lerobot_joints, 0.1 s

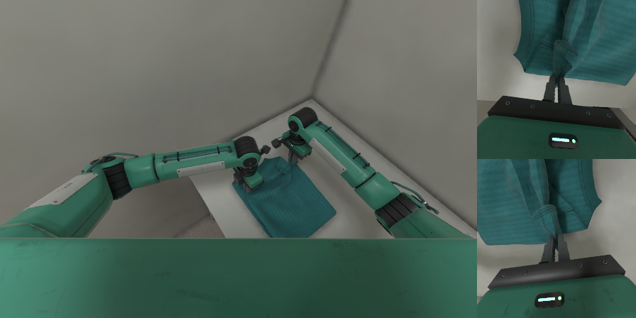R joints 32 27 -43 88 41 -102 -87, 566 -217 909, -9 -5 -99, 83 55 -10, 7. L joints 48 15 -82 96 55 -88 21, 444 -34 909, -9 -5 -99, -83 -55 10, 7. Torso joints 831. Base. Head 0 57. Camera 126 -1 1608, 54 0 -84, 0 -100 0
{"right_j1.pos": 32.5, "right_j2.pos": 26.7, "right_j3.pos": -43.2, "right_j4.pos": 88.4, "right_j5.pos": 41.0, "right_j6.pos": -102.1, "right_j7.pos": -86.6, "right_grip.pos": 7, "left_j1.pos": 48.3, "left_j2.pos": 15.1, "left_j3.pos": -82.0, "left_j4.pos": 95.6, "left_j5.pos": 55.1, "left_j6.pos": -87.9, "left_j7.pos": 21.2, "left_grip.pos": 6, "t1.pos": 831.0, "forward.pos": 0.0, "left.pos": 0.0, "turn_left.pos": 0.0, "pan.pos": 0.1, "tilt.pos": 57.4}

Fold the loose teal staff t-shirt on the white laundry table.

{"right_j1.pos": 34.7, "right_j2.pos": 23.9, "right_j3.pos": -45.4, "right_j4.pos": 82.2, "right_j5.pos": 40.1, "right_j6.pos": -103.1, "right_j7.pos": -87.4, "right_grip.pos": 4, "left_j1.pos": 47.1, "left_j2.pos": 16.1, "left_j3.pos": -80.5, "left_j4.pos": 92.2, "left_j5.pos": 58.0, "left_j6.pos": -84.7, "left_j7.pos": 16.5, "left_grip.pos": 6, "t1.pos": 831.1, "forward.pos": 0.1, "left.pos": 0.1, "turn_left.pos": 0.0, "pan.pos": 0.1, "tilt.pos": 57.4}
